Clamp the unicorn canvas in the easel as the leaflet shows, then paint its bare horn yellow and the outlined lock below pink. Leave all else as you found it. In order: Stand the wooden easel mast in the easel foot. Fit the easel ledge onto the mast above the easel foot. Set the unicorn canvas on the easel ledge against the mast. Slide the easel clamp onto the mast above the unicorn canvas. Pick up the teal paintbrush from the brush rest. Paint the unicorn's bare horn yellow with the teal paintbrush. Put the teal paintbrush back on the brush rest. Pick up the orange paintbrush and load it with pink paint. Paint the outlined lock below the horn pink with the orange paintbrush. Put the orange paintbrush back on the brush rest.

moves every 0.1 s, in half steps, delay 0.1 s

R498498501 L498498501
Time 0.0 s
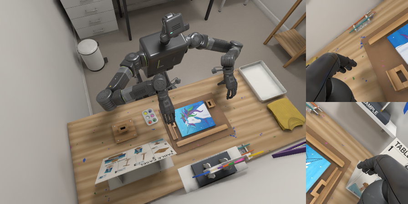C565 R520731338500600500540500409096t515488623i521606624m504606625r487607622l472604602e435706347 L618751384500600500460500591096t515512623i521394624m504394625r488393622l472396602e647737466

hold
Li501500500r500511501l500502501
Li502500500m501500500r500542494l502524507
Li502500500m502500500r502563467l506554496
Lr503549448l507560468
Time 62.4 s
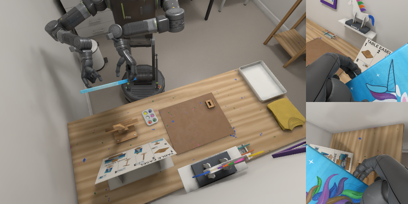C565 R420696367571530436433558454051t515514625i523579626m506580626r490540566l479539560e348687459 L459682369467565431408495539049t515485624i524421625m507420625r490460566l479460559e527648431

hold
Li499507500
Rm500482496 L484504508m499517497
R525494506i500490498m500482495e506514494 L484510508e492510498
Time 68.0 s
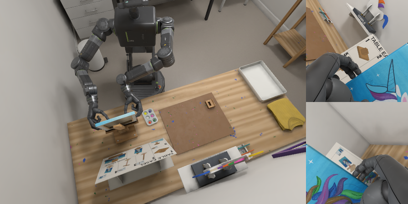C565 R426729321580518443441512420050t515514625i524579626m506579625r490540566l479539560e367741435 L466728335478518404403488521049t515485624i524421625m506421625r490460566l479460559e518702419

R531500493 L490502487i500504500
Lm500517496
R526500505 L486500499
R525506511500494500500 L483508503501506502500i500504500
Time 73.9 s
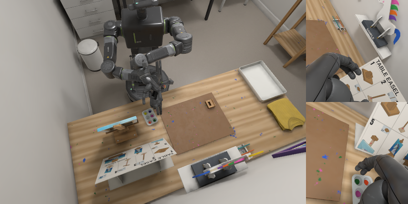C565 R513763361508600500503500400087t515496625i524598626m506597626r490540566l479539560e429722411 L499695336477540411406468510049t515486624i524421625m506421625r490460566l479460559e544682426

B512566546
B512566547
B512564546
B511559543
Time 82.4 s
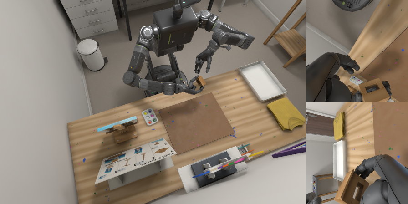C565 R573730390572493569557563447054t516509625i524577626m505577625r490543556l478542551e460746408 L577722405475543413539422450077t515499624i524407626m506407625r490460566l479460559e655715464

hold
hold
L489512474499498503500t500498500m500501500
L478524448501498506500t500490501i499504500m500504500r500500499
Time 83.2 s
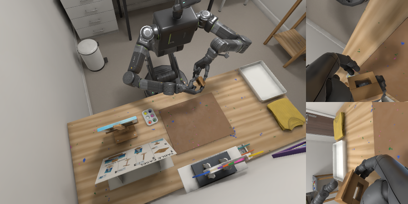C565 R573730390572493569557563447054t515509625i524577626m506577625r490543556l478542551e460746408 L573727393475543413542424450067t515494624i524411626m506411625r490460566l479461559e651718459

L499498503t500499500i500501500m500501500r500499500l500501500
Lt500504500i501500500m500501501r500500501
Li500503500m500500501
Lt500502500i500504500m500501500l500500501
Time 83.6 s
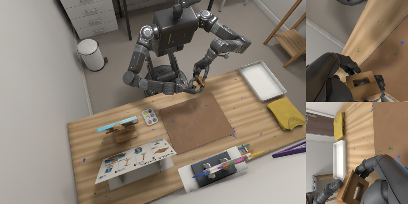C565 R573730390572493569557563447054t514509624i524577626m506577625r490543556l478542551e460746408 L573728393475543413542424450057t515488625i524416626m506416625r490460566l479461559e650719458

Li500505500m500499500
Li500505500m500499500
Li500505500
Li500502500
Lt501484499i499507499m500508499r500499499l501499499
Rt505544489 Lt502468494i499515497m499516497r500500497l501500497
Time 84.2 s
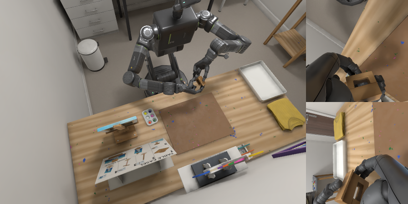C565 R573730390572493569557563447054t514509625i524577626m506577625r490543556l478542551e460746408 L573728393475543413542424450055t515489625i524423626m506416626r490460566l478461560e650719458

Lt503459487i498521494m499520494l501500497
Li498522494r500500497l501500497
Lt504458485i498526493m500519494r500500497l501500497
Lr500500497
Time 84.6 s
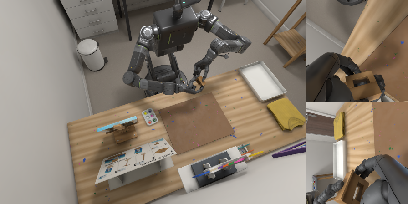C565 R573730390572493569557563447054t515509625i524577626m506577625r490543556l478542551e460746408 L573728393475543413542424450046t515484624i524423625m506422624r490460563l479461557e650719458

Lr500500497l500500498
Lr500499497l500500498
hold
Rt502523497i499487498m500489497 Lr500499498l500499498
Rt499500500i500499500m500499500
Rt500499500i500501500m500501500
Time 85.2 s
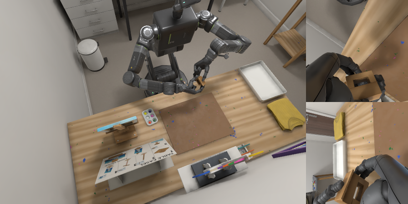C565 R573730390572493569557563447054t515508625i524577626m506577625r490543556l478542551e460746408 L573728393475543413542424450045t515484624i525424625m507423624r490459558l479461552e650719458

Rt500499500i500502500m500502500 L502498503r499499499l500499499
Rt501499500i500502500m500502500
Rt501499500i500502500m500502500
Rt501496500i500508500m500507500r500498504l500499503 Lr500498499l500499500
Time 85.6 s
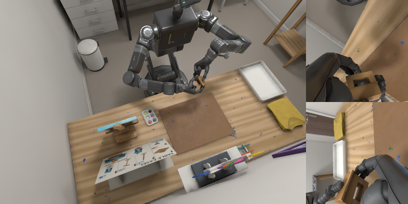C565 R573730390572493569557563447060t515505624i524580626m506580625r490543556l478542551e460746408 L573728393475543413542424450045t515484624i525424625m507422624r490458557l478459551e650719458

Rt500495500i500511500m500510500
Rt500498500r500498507l501498506
Ri500503500l501499503
R487500489t500501500r500500504l500500503 L510490501498504497500
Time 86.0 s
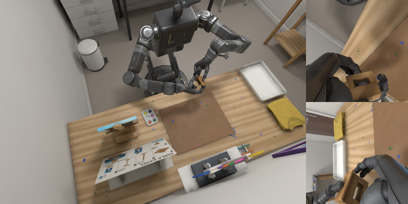C565 R573730390572493569557563447074t515502624i524590626m506590625r490541562l478539556e460746408 L573728393475543413542424450045t515484624i525424625m507422624r490457556l478458551e650719458

R464502468t500501500r500500502l500500502 L529474498497510490500
R456504459499498503500t500501500r500500502 L545462496493514485500
R470504469499498505500r500500502l501500502 L549460496494514483500
R493504488497498507500 L549462496493516481500
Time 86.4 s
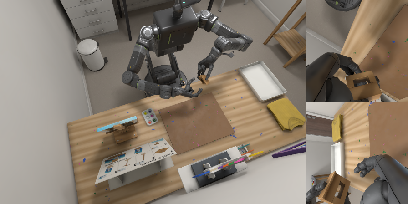C565 R567731384572494569556564447073t515503624i524590626m506590625r490541565l478539558e458746408 L579723393472542414532420450045t515484624i525424625m507422624r490457556l478458551e652716460

R509504504496500509500 L553458496492518479500
R520502514496500509500 L556458496492518479500t506458486
R524500516497500511500 L560456494491520477500
R525500518497498511500 L561456493490522476500
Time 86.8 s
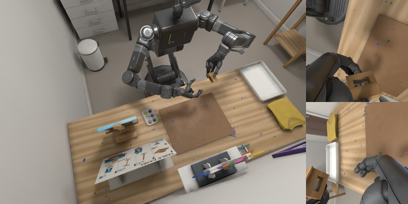C565 R569732384572499570553566446073t515503624i524590626m506590625r490541566l479540559e459744407 L590715392467542416514414451045t516484625i525424625m507423624r490457556l478458551e655711463

R526500519497498511500 L564454494489524474500
R529500520497498511500 L564454494488524472500
R530498522496500512500 L564456494488524472500
R531498524495498510500 L560458494488526472500
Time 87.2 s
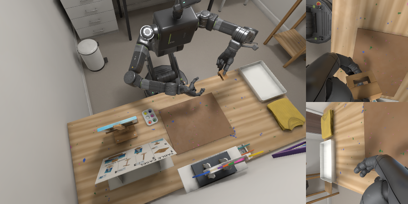C565 R574733387571506570548569446073t515503624i524590626m506590625r490541566l479540559e463741405 L603706390461543419490410458045t517484625i525424625m507423624r490457556l478458551e657705466

R531498524495498510500 L557460494488526472500
R533498524496498512500 L555460495488526472500
R534498526497500514500 L552462494489524474500
R534498529497500514500 L551464495491524473500
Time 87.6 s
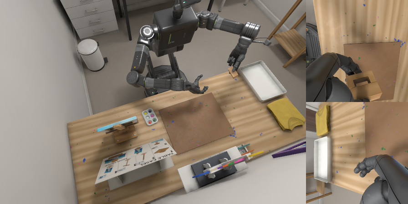C565 R581733392569514571543571444073t515503624i524590626m506590625r490541566l479540559e468738402 L614698389454545423466411469045t517484625i525424625m507423624r490457556l478458551e658701469

R535498530494498513500 L551464495491526473500
R538496531494498513500 L550464498488526472500
R538496531494498513500 L548466499489526474500
R539496533495498515500 L546466498489526474500
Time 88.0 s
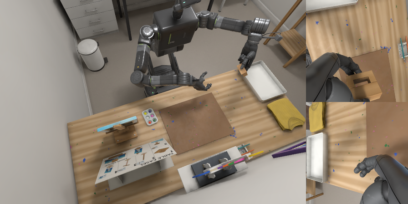C565 R588733398567523571537573442073t515503624i524590626m506590625r490541566l479540559e475734399 L625692388450548428446418483045t517484625i525424625m507423624r490457556l478458551e659697472

R539496533493498516500 L545466496491528473500
R540498534493498516500 L544464499491528473500
R540498534493498516500 L542464500491526473500
R541496536493498516500 L542464503489526474500
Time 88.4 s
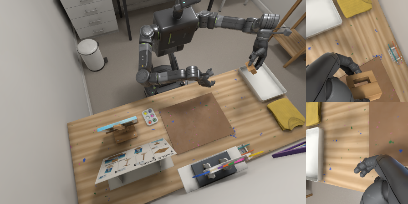C565 R596734405562533571530574439073t515503624i524590626m506590625r490541566l479540559e484729397 L634685387445554436430429500045t517484625i525424625m507423624r490457556l478458551e660694474

R541496536493496516500 L542464503491526473500
R541498536493496516500 L542462503491526473500
R541500536492498517500 L539462502491526473500
R539498537492498517500 L538462505491526473500
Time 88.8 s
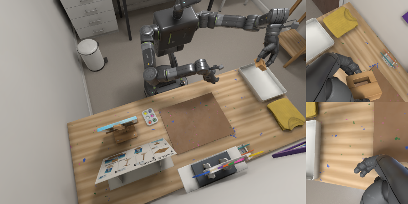C565 R606734412555545570521573436073t515503624i524590626m506590625r490541566l479540559e499721397 L644678388445561443419446521045t517484625i525424625m507423624r490457556l478458551e660690477

R540498539492498517500 L537460508491526473500
R540500539493496519500 L538458509491526473500t504458485i496526493m499518495
R540502539493496519500 L538456509491526473500
R530500531492498514500 L530464507493522476500
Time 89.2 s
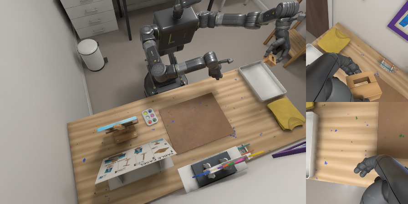C565 R613735419548554569515572432073t515503624i524590626m506590625r490541566l479540559e508716399 L652671389446567449416461537045t516484625i524424625m507423624r490457556l478458551e660687478

hold
R499498503 L498494501
hold
hold
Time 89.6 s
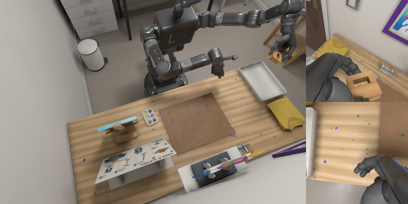C565 R616736422546559567512571430073t515503624i524590626m506590625r490541566l479540559e515712401 L655668390448570451416468544045t516484625i523424625m507423625r490457556l478458551e659685478

hold
hold
L496496505
L493496504t503458485
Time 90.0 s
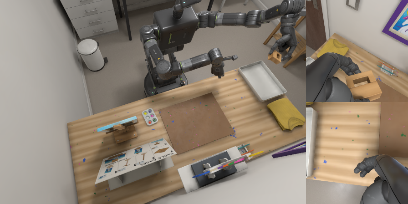C565 R616736422546558567512571430073t515503624i524590626m506590625r490541566l479540559e515712401 L655668390448570451416468544045t516484625i523424625m507423625r490457556l478458551e659685479

hold
hold
hold
hold
B502495495
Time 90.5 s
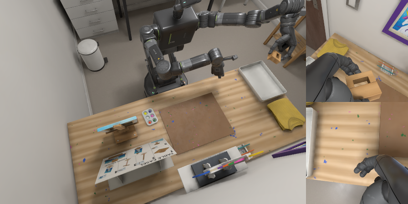C565 R616736422546558567512571430073t515503624i524590626m506590625r490541566l479540559e515712401 L655668390448570451416468544045t516484624i523424625m507423625r490457556l478458551e659685479

B505487486
B508477474
L486496492 B511467464
B514458455
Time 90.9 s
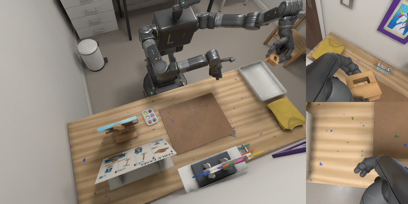C565 R610736416548559565509571430073t515503624i524590626m506590625r490541566l479540559e507712399 L648668384446570453418468547045t516484624i523424625m507423625r490457556l478458551e654685471

B516450447
B517444440
B519439434
B520435429
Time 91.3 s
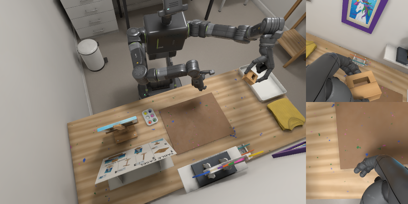C565 R578736393557558558499571430073t515503624i524590626m506590625r490541566l479540559e474712392 L610668355440570461425468559045t516484624i523424625m507423625r490457556l478458551e630685442

B521431425
R497498502 B521430424
B520431426
B520433428
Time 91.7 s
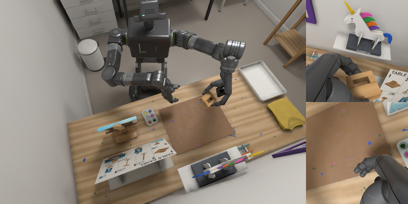C565 R529736370568558545484571431073t515503624i524590626m506590625r490541566l479540559e428712390 L553668326433570475439468573045t516484624i523424625m507423625r490457556l478458551e591685407

B519437432
Lt503458485i498526494 B518442437
B516448443
B514455451
